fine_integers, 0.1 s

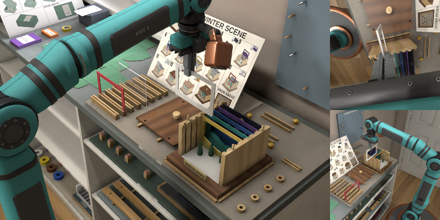R 537 165 268, 0 1 -100, 96 29 0, 2. Base. Camera 61 -754 875, 33 74 -58, 91 -40 -1
53740,16537,26828,-18689,-25141,-87,181,0,0,0

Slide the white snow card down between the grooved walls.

54566,9811,27625,-18759,-25201,21,0,12,-4,0
